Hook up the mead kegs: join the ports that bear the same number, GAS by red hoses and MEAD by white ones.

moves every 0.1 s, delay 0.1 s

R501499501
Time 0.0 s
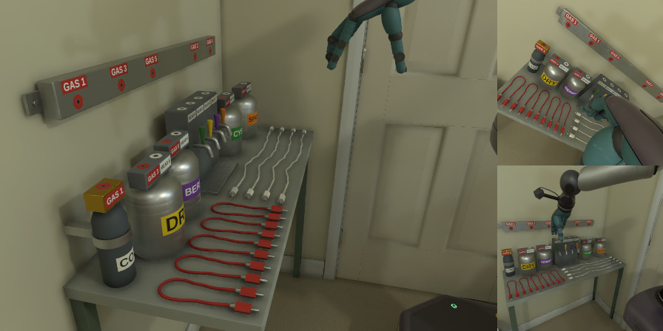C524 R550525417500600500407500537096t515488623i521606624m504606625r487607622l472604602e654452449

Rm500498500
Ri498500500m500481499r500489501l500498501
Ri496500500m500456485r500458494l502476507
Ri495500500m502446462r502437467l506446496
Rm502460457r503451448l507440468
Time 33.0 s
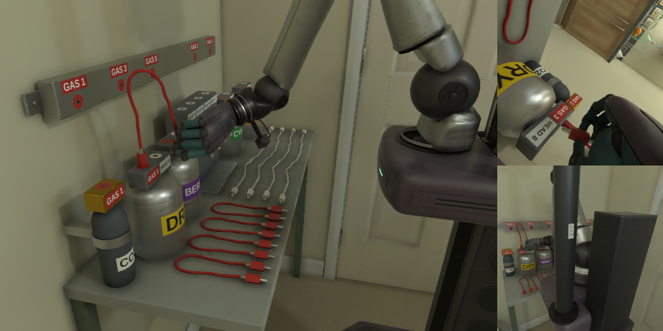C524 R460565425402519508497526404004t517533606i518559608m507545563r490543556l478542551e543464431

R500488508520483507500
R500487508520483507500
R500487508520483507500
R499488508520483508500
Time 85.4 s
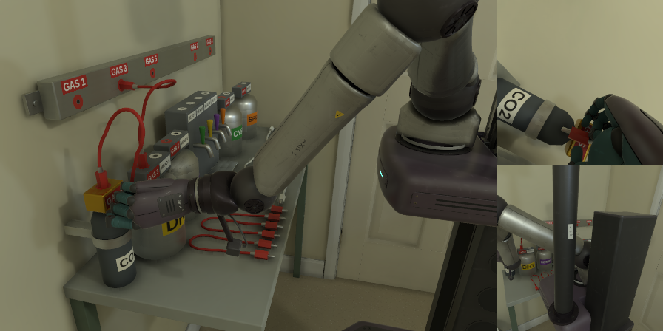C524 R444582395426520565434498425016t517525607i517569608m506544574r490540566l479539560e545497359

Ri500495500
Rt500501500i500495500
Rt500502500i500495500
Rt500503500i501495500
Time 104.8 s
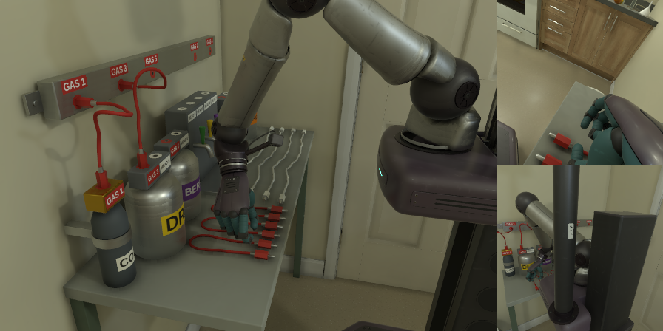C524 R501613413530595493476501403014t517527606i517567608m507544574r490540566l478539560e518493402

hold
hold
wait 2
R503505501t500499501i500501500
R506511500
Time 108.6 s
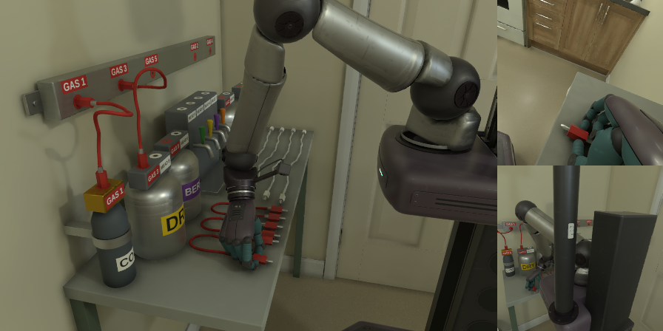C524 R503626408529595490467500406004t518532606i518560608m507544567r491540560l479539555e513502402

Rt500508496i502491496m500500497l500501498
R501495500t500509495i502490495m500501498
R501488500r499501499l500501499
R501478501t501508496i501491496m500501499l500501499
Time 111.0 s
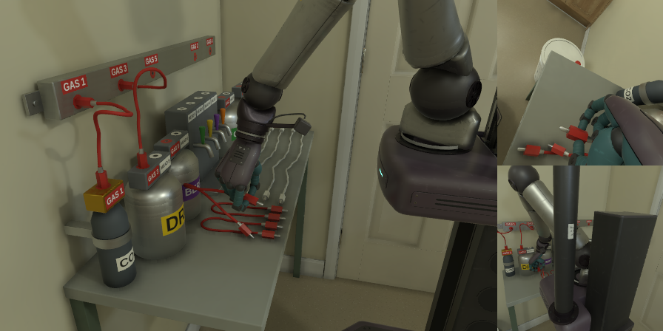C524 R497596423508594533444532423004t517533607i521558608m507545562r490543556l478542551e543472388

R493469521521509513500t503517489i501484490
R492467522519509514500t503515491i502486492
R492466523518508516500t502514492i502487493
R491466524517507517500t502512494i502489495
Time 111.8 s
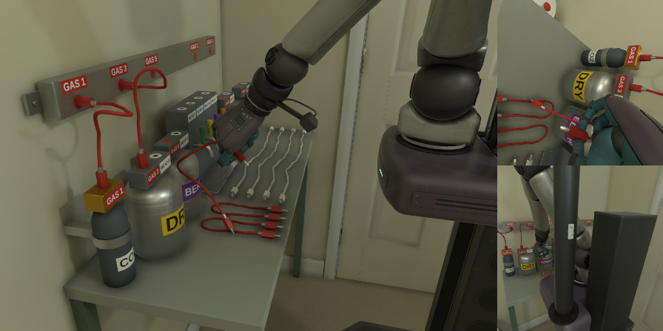C524 R491575438490573567422536449003t517533606i522558608m507545562r490543556l478542550e566463384

R495474520514506514500t504520487i501481488
R493471521514506516500t504522486i504480487
R490467522516506518500
R488465523516506519500
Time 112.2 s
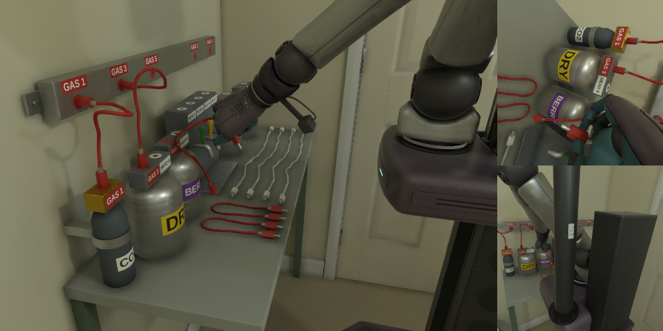C524 R489567445485561578414531460003t518534606i518558607m507545562r490543556l478542550e570469372

R483466522516506519500
R472471519515508518500
R460478515513509517500
R446485511511510515500
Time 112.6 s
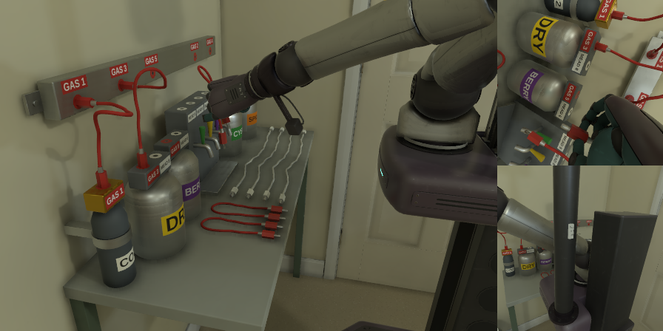C524 R483556451481543588406519471003t518534606i518558607m507545562r490543556l478542550e568491351

R438491508509511514500
R433494506508511513500
R436496505507511512500
R447497504506509510500
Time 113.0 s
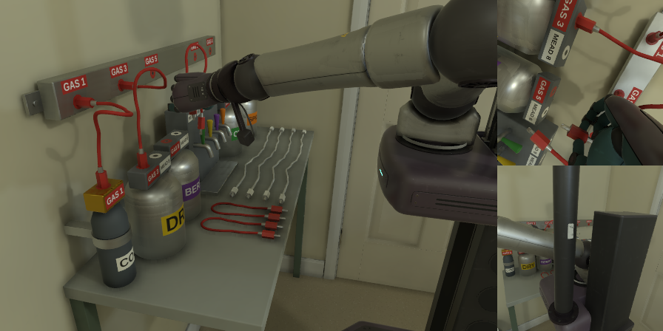C524 R464553455487531594402508484003t518534606i518558607m507545562r490543556l478542550e556507348

R461497503504506508500t502520488
R476498504t503522486i505479486
R487499505501503502500i505478486
hold
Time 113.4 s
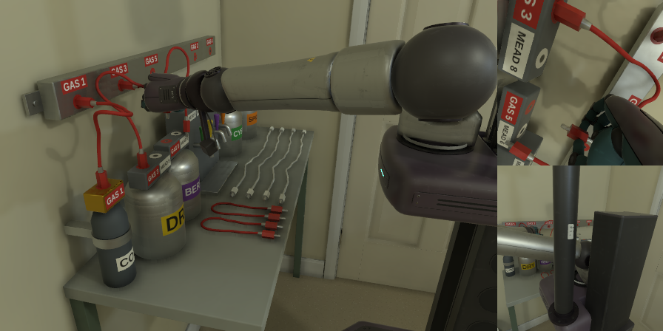C524 R453551454489526596401499489003t518534606i518558607m507545562r490542554l478542550e548517349

R496501505l500500501
hold
hold
hold
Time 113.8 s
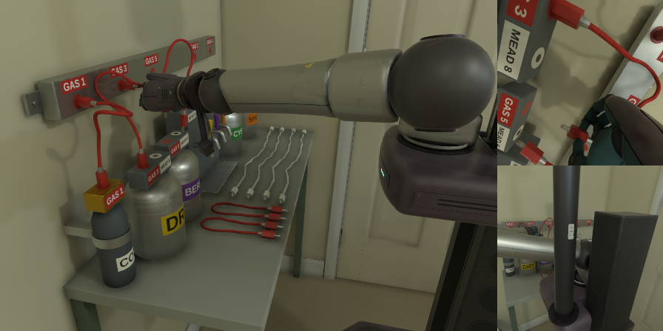C524 R452551455488525596401498489003t518534606i518558608m507545562r490542554l478542551e547519349

hold
hold
hold
hold
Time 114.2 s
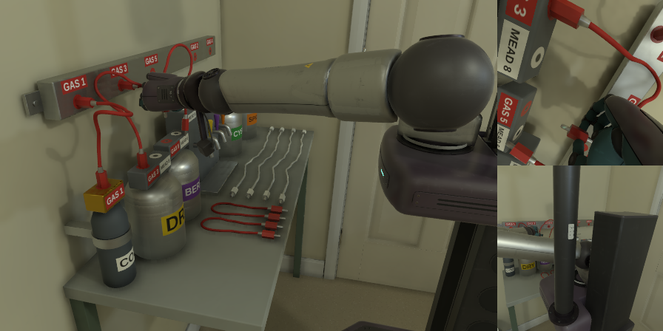C524 R452551455489525596401497489003t518534606i518558608m507545562r490542554l478542551e547519349

hold
hold
hold
hold
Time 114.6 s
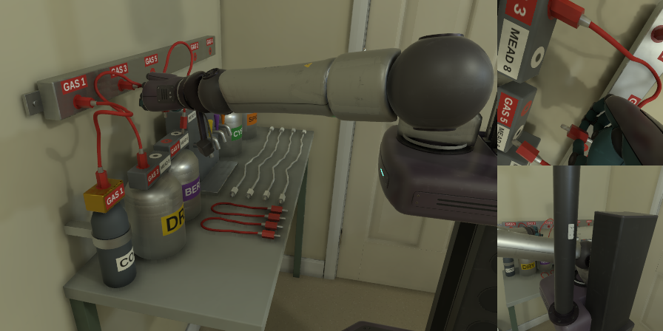C524 R452551455489525596401497489003t518534606i518558608m507545562r491542554l478542551e547519349

hold
hold
hold
R497509505499503497500
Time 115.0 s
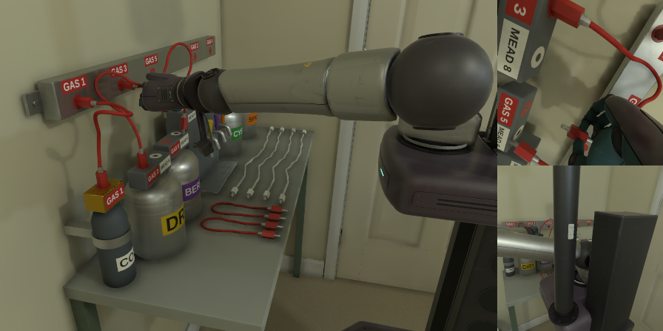C524 R452551455489525596401498489003t518534606i518558608m507545562r491542554l478542551e547519349

R496516506499503496500
R494525507499504496500
R494529508499504496500
R495529508498504496500
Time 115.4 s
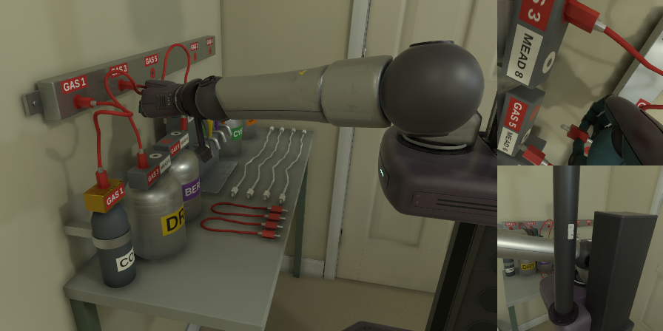C524 R451556456490525596400499490003t518534606i518558608m507545562r490542554l478542551e545521349

R498526507
R499520504
R501515503
hold
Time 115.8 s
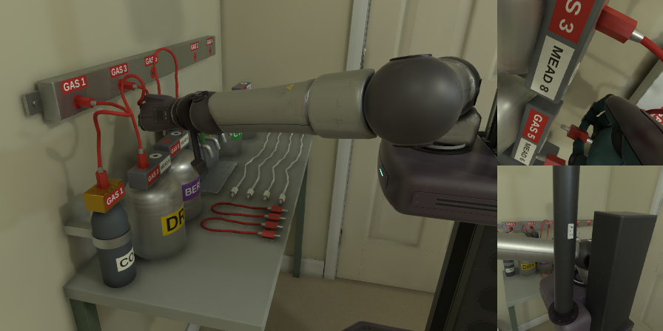C524 R450563457493527596400501493003t518534606i518558608m507545562r490543555l478542551e542524351

hold
hold
Rt502519489i504481489
R502499500t501515492i503485492m500501499r499501499l500500499
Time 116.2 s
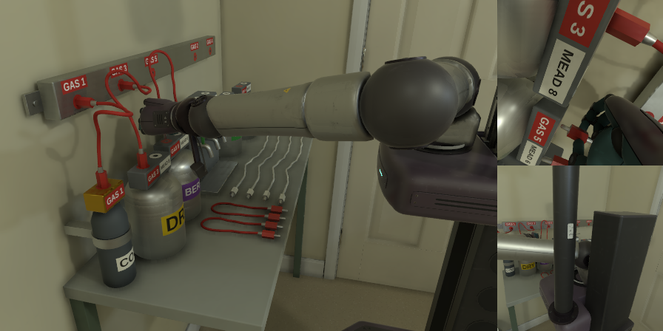C524 R450565458494527596400502493003t518534606i518558608m507545562r490543555l478542551e541525351

Rt501511494i502488494
hold
Rm500499500r500500501
hold
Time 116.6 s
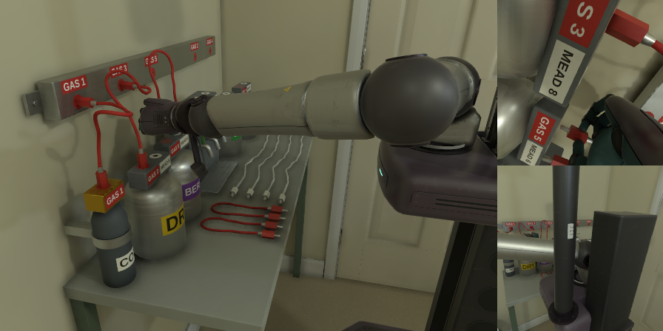C524 R450565458494527596400502493004t517533607i518558608m507546562r490544555l477542550e541524351

hold
R502499500
R502499498
R503499497
R503499496
hold
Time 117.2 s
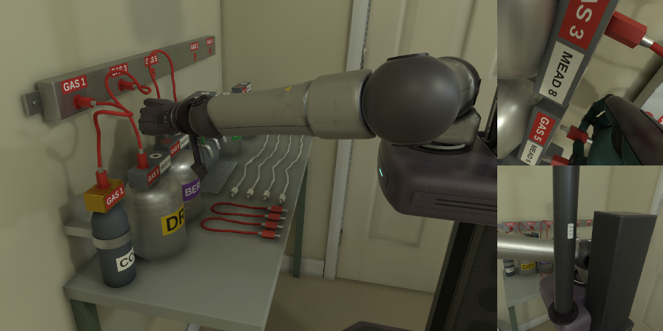C524 R450565457494527596400502493004t517533607i518558608m507545562r490544556l477542550e542524351

hold
hold
hold
hold
R501500501
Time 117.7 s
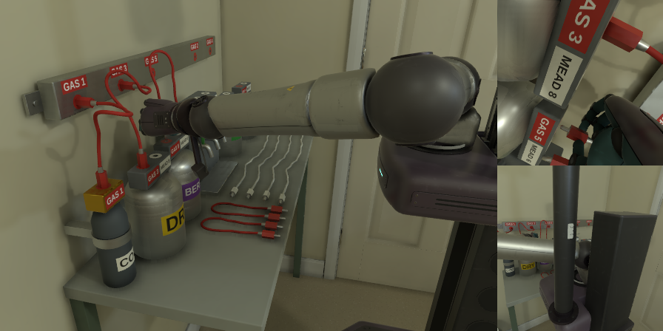C524 R451565456494527596400502493004t517533607i518558608m507545562r490544556l477542550e543524351

R501501501
R501502501
R502503501
R502504501
R502504501
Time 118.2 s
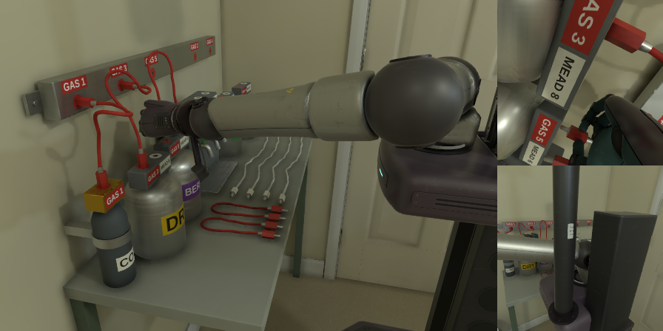C524 R451566456494527596400502494004t517533607i518558608m507545562r490544556l477542550e542524351

R501503501
R501502501
Rt502513493m500500501l501500501
Rt503515491i503485492
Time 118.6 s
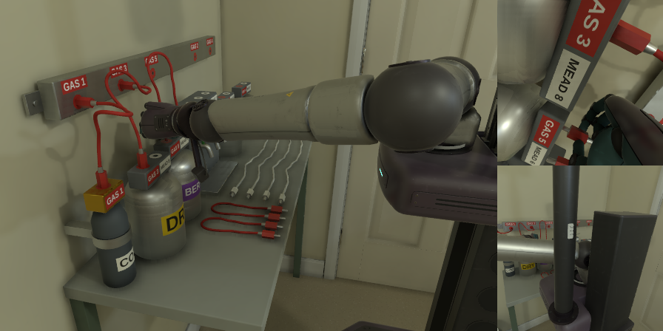C524 R451567456494527596400502494004t517533607i518558608m507545562r490544556l477542550e542526350

Rt503518489i504483490
Rt503520488i504482489
Rt503522486i504480487
Rt505526482i506476483
